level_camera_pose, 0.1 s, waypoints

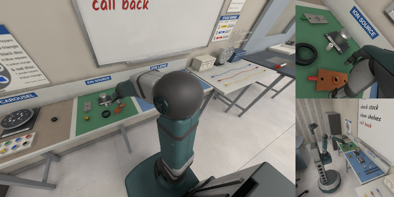R -208 522 486, -1 100 2, -60 -2 80, 49, tips 15 3 125, 15 91 125, 6 43 74. Base. Head -27 44. Camera 566, 0 69 72, 100 0 0
R448631371499600502440498580049t500500500i500500500m500500500 B500500500 E500500

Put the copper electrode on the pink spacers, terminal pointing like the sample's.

R448631371499600502440498580046t500502497i500495493m500500499
